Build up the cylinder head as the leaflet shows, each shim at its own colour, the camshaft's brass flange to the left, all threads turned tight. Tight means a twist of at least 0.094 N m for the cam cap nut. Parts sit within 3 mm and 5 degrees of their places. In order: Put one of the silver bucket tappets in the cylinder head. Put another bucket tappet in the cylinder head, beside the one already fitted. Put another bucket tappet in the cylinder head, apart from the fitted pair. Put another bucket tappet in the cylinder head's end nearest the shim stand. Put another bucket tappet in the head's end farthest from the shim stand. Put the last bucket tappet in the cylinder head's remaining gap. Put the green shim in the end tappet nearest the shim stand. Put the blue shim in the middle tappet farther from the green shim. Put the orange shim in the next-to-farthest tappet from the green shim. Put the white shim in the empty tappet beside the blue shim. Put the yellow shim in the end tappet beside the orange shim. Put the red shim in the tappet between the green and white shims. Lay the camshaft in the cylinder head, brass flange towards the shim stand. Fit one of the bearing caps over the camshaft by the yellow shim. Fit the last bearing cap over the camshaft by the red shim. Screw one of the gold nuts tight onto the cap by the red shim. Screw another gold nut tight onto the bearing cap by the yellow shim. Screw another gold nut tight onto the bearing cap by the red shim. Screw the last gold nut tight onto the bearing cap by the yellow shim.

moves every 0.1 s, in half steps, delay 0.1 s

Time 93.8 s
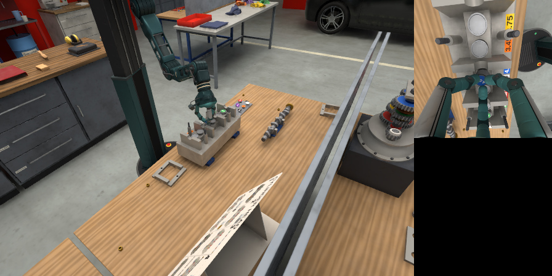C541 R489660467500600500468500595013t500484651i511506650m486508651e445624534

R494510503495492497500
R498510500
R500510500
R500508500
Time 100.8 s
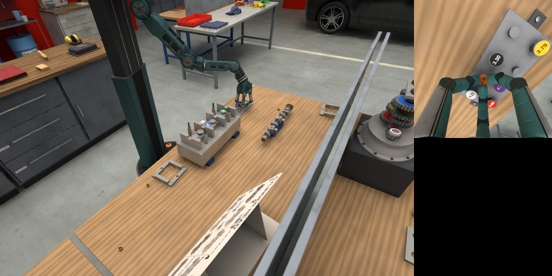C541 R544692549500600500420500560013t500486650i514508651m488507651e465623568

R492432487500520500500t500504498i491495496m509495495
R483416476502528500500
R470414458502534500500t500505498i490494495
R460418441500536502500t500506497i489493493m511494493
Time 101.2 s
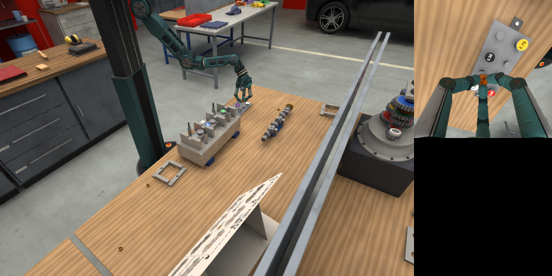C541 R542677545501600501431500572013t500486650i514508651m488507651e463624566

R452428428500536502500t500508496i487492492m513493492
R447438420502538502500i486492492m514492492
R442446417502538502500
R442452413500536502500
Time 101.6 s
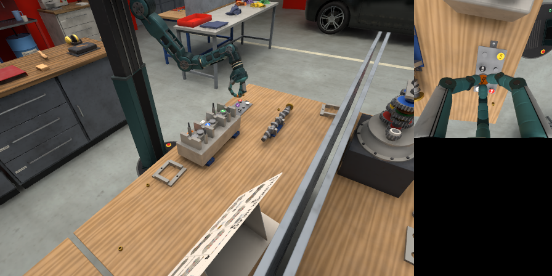C541 R529661527501600502457499590013t500486650i514508651m488507651e461625560

R439460411500536500500
R439466411502538500500
R439470409502538502500t500504498i491495495m509495495
R439472409500536502500
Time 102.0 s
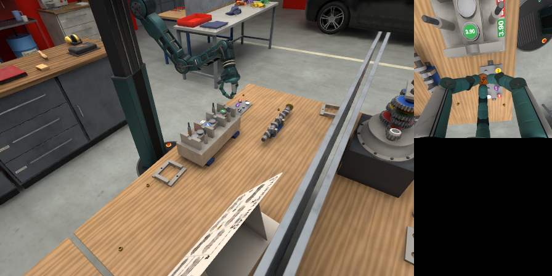C541 R518654510502600502481498598013t500486650i514508651m488507651e459624551

R437476410500536502500
R437478410502538502500
R437480408502538502500
R437484408500536502500
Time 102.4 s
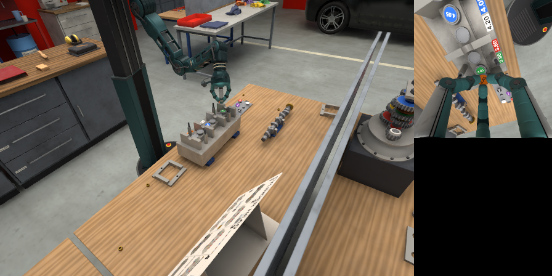C541 R504649491502600503509496600013t500486650i514508651m488507651e457620540

R437488408500536500500
R437494408500536500500
R437504408500536502500
R439516411500536502500t500505498m509495494
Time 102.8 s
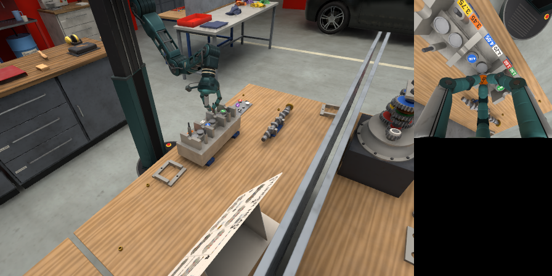C541 R488647468503600504539495592013t500486650i514508651m488507651e454614528

R450534426500534500500
R462550447500530500500t500506497i489493494m511494493
R480552470500520502500t500508496i487492492m513493492
R495542491500512500500i486492492m514492492
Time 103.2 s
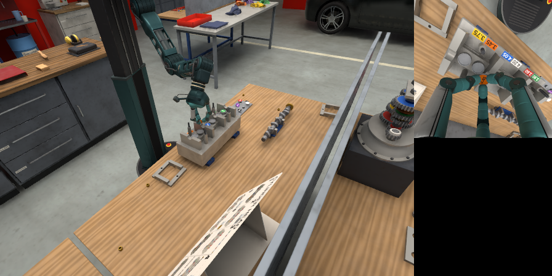C541 R480655456503600504557494582013t500486650i514508651m488507651e451610521

R500524500t500506497i489493494m511494494
Rt500504498i491495495m509495495
hold
hold
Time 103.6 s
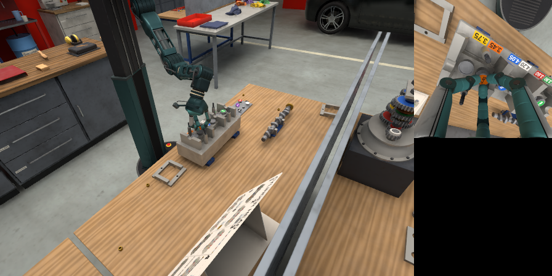C541 R480659455504600504560494580013t500486650i514508651m488507651e451610521

hold
R502504498502494500500
R506508497504490499500
R504510497
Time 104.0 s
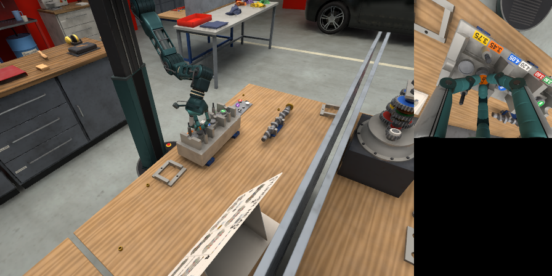C541 R480660455503600505557494582013t500486650i514508651m488507651e451610520

R502510500
R500510500
R500510500
R500506500
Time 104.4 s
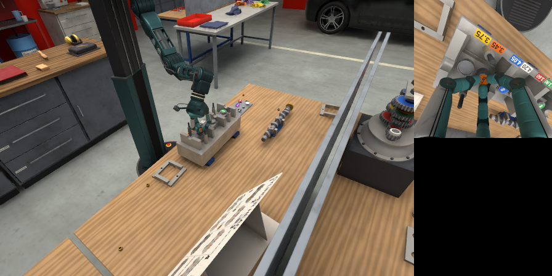C541 R480663455504600506556493583013t500486650i514508651m488507651e451610520

hold
hold
Rm508495495
Rt500499500i497498498m502499498
Rt500491501i505503500m493504500
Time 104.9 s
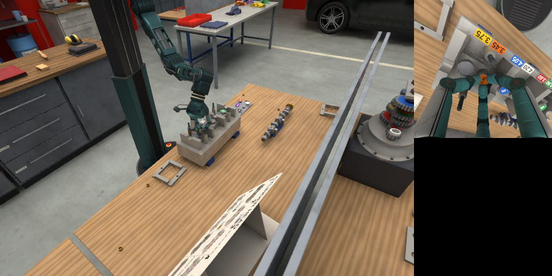C541 R480663455504600506556493583013t500486650i514508651m488507651e451610520

Rt500486502i510506501m487507501
Rt500487502i511506502m486508502
Rt500493501m486508503
Rt500496501i504502501m488507503
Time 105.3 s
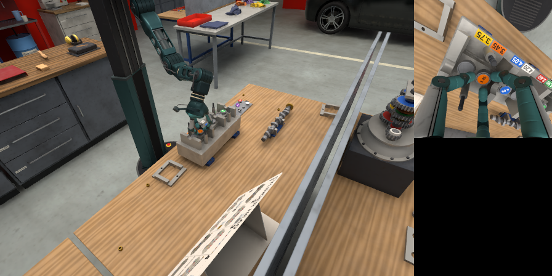C541 R480663454504600506556493582037t500472652i524514652m479512651e451610520

Rm488507503
hold
R507496505m489506503
R507490505m489506503
R507486505m490506503
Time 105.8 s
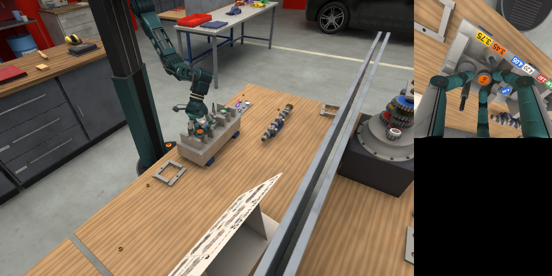C541 R480662454504600506557493582041t500471653i525515652m475514652e451610520

R507482505t500501500
R507468509500492500500
R515454518500486500500m494503501
R525448537500480500500m499500500
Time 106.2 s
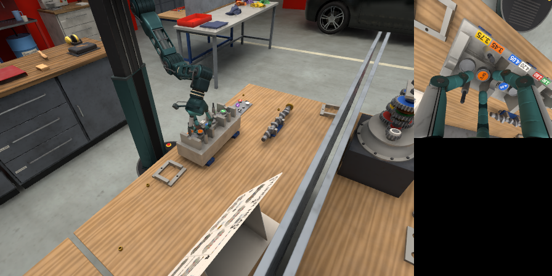C541 R481656455504600506553493584046t500471652i525515652m468518654e452610521

R538450557498474498500m506497499
R551464576498468498500m507496498
R560478587500466500500
R563492590500468500500m503498499
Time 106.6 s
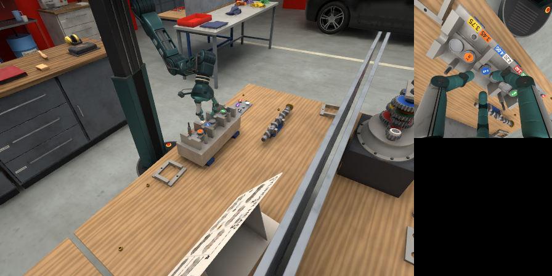C541 R490647469503600505535494594043t500472652i525515652m473516653e455615530

R563500592498468498500
R563504592498468498500
R563508590500468500500
R563512590500466500500
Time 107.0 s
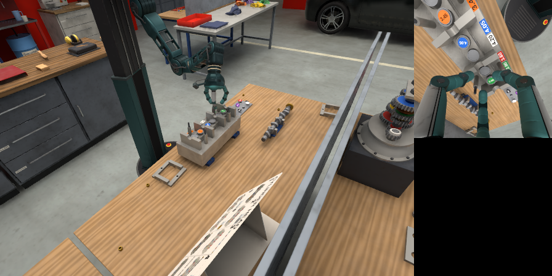C541 R504647489502600504511496599041t500472652i525515652m475515652e459620541

R563514590498466498500
R561516591498468498500
R563518590500468498500
R563522592500466500500
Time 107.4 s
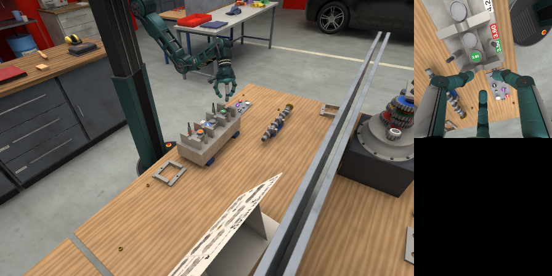C541 R517650509502600503486498599041t500472653i525515652m475515652e462622552

R561524591498466500500
R561526589498468500500
R560530587500468498500
R560534587500468498500
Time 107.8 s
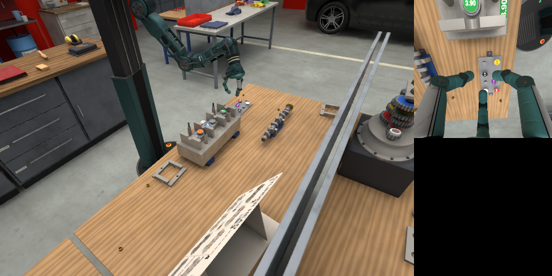C541 R531656528500600502462499592041t500472652i525515652m475515652e465622561

R558540585500466500500
R556548581500466500500
R553558578500468498500
R548570570498468498500
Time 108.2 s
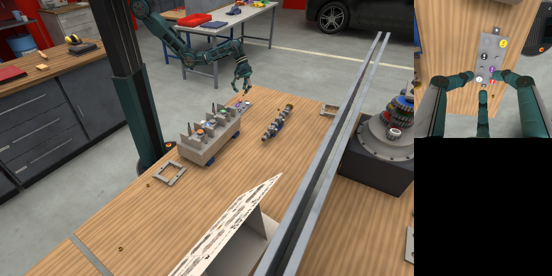C541 R545667549500600501437499578041t500472653i525515652m475515652e469620568

R540578559498468498500
R528582541500470498500
R517578522500474498500
R507564507500484498500
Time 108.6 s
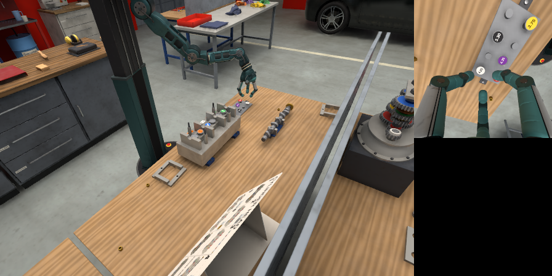C541 R551683558499600500423500564041t500472652i525515652m475515652e472617572

R502544502
R500522500502498500500
hold
R500500498
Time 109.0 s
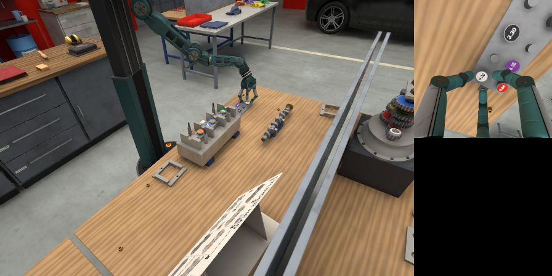C541 R552690559500600500419499559041t500472653i525515652m475515652e474616572

hold
R498502498
R500510498
R502516498
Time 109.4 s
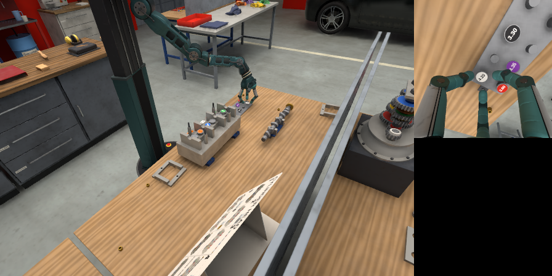C541 R551692558500600500420499559041t500472653i525515652m475515652e474616572

R502512500
R500506500
hold
hold
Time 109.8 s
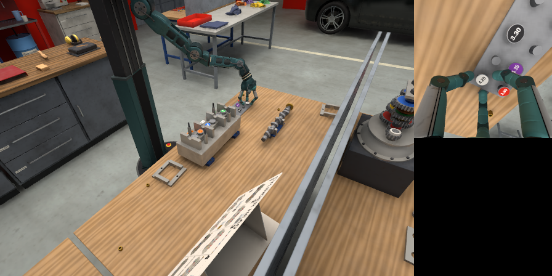C541 R552693558500600500420500559041t500472653i525515652m475515652e475615571

hold
Rt500503500i497498500m502499500
Rt500505500i496498500m504498500
Rt500505500i496497500
Rt500505500i496497500m504498500
Rt500505500i496497500m504498500
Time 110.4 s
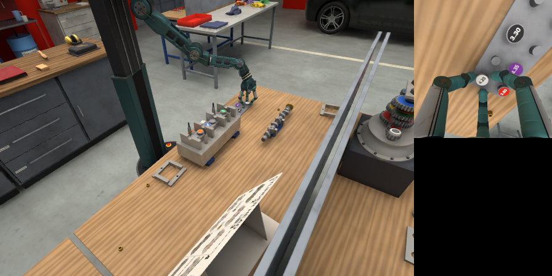C541 R552693558500600500420500559033t500477653i522512652m478513652e475615571

Rt500505500i496497500m504498500
Rt500505500i495497500m504498500
Rt500500499i500500499m504498500
Rt500499499i500500499m504498500
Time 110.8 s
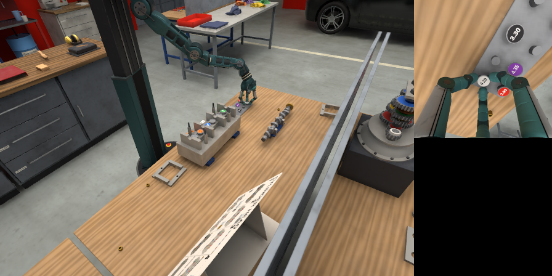C541 R551693558500600500420500559024t500481653i519511653m482510652e475615571

Rm504498500
Rt500504499i495497498m503498498
Rt500509497i489494495m509495495
Rt500513495i484490492m514492492
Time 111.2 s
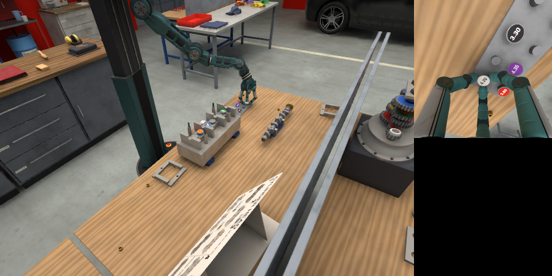C541 R551693558500600500420500559023t500480652i519511652m485509652e475615571

Rt500510496i486492494m512493494
Rt500508496i488493495m509495495
Rt500502499i495497498m503498498
Rt500502499i494497497m504498498
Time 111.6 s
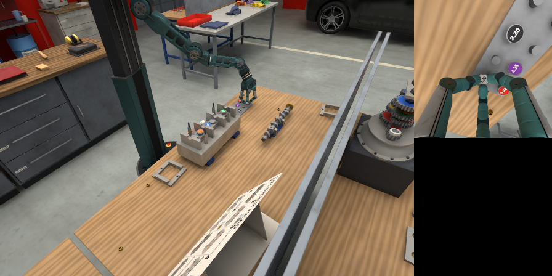C541 R552692558500600500420500559013t500486650i515509651m488507650e475615571

Rt500503499i493496496m505497497
Ri492495496m506496497
Rt500505498i491495495m507496496
Ri490494495m508495496
Rt500506497i489494494m509495495
Rt500507497i488493494m510494494
Rt500508496i487492493m511493493
Rt500509496i486492492m512493493
R498504500
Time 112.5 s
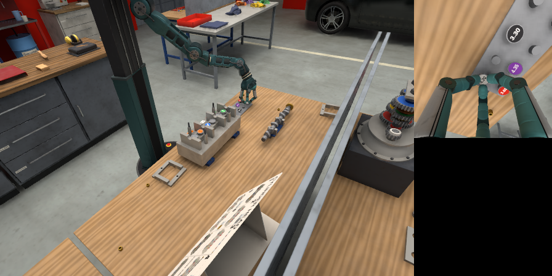C541 R552692558500600500420500559013t500486650i515509651m489507650e475615571

R498500500
R498492500
R498486500t500507497i488493494m510494494
R500488500t500505498i491495496m507496496
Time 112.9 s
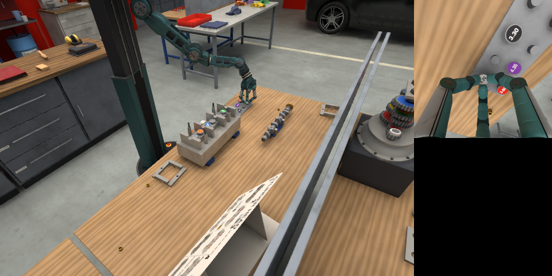C541 R551691558500600500420500559013t500486651i515508651m489507650e474616572

hold
R500498500i491495495
hold
hold
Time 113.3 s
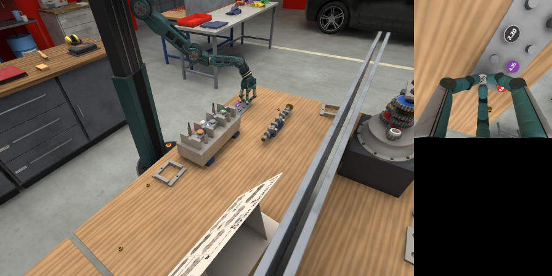C541 R551690558500600500420500559013t500485651i514508651m488507650e474616571

R497482494500506500500
R492464489500514500500
R480452474500522500500
R470448458500528500500
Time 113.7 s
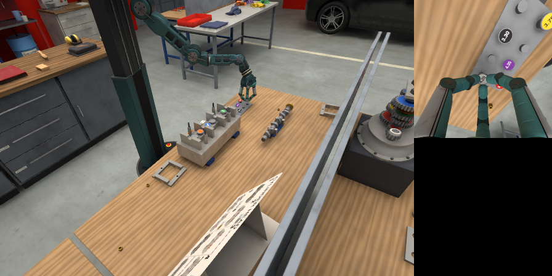C541 R550684556500600500426500567013t500485651i514508651m488507650e471618571

R462446443500534500500t500506497i491495495m508495495
R457448435500536500500t500508496i489494494m510494494
R454452432502536500500t500509495i487493493m512493493
R452456430502536500500t500510495i487492492m512493492
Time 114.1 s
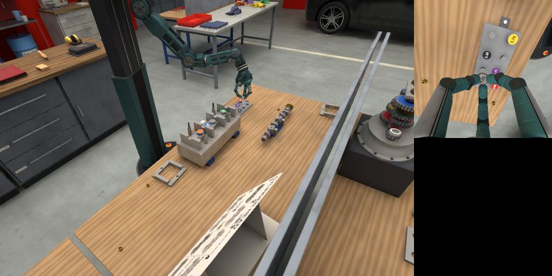C541 R540672542501600501446500584013t500485651i514508651m489507650e465623566

R452458428500538502500
R450460428500538502500
R451460426500536502500
R450462426502536502500
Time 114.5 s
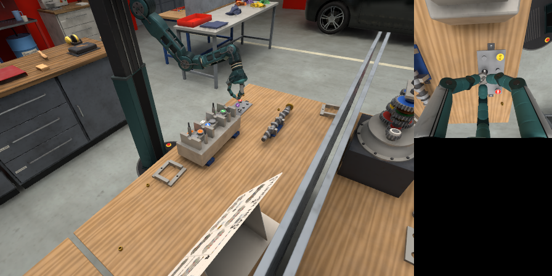C541 R530664527501600502471499596013t500485651i514508651m489507650e463624560

R450464426502538500500t500508496i489494494m510494494
R450466426500538500500t500505497i492495495m507496496
R450466426500536502500
R449466424502536502500
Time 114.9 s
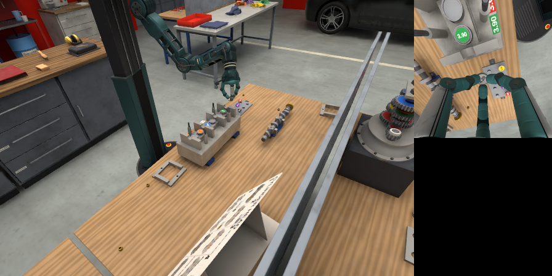C541 R517655508502600503502497600013t500485651i514508651m488507650e461622552

R449470424502536502500
R449474424500536502500
R449478422500536502500
R447482422502536502500
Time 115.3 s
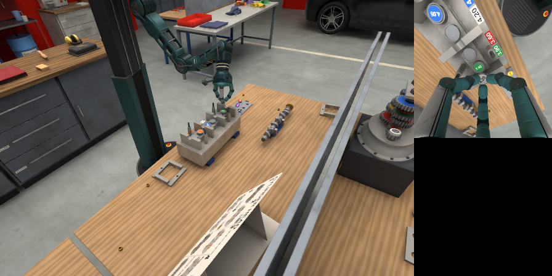C541 R506650492502600504530496595013t500485651i514508651m488507650e461619542

R445494423502538502500
R447508424500536502500
R459526439500532500500
R472544459500528500500
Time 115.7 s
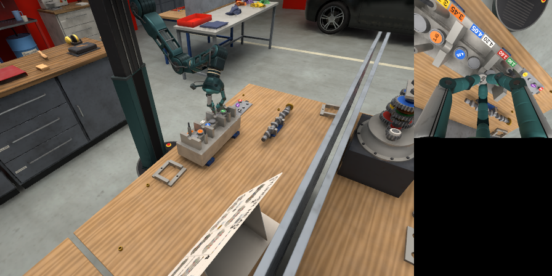C541 R496652478503600504551495586013t500485651i514508651m488507650e458615533

R485546480500520500500
R495538495500510500500t500506497i491495495m508495495
R500520500500504500500i492495496m507496496
hold
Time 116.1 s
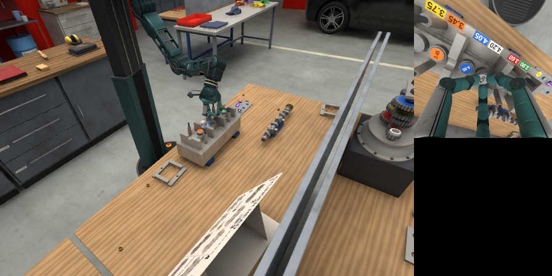C541 R495660475503600505559494580013t500485651i514508651m488507650e457615532

hold
R500500500
hold
R504504501502496498500
R506506501501492496500
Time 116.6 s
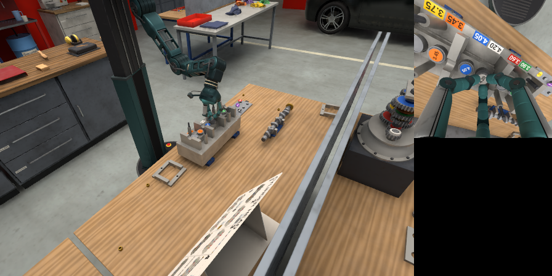C541 R495660475504600505558493581013t500485651i514508651m488507650e457615532

R504510499501492496500
R502510500
R500510500
R500508500
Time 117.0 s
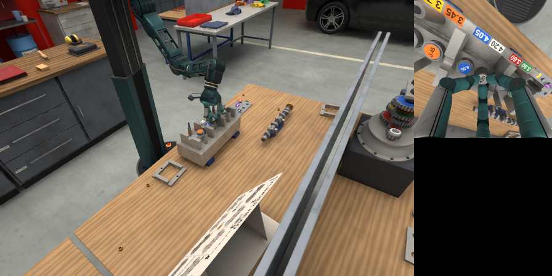C541 R496662475506600506555492583013t500485651i514508651m488507650e456616532

R500506502
hold
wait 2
R500498500
R500496500
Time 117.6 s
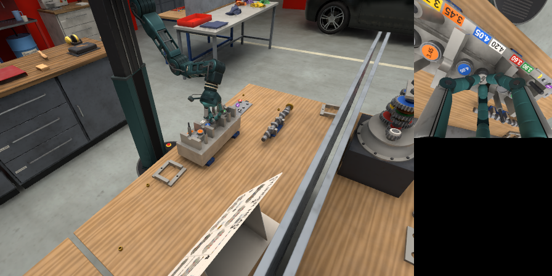C541 R496663475506600506556492583013t500485651i514508651m488507650e456616532

R500496500
hold
R498500500
R498502500
R500504500
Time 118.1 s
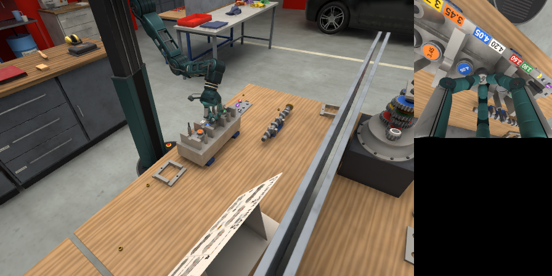C541 R495662475506600506555492583013t500485651i514508651m488507650e456616532

hold
hold
hold
Rt500503498i494496496m505497497
Rt500496500i501501499m497502500
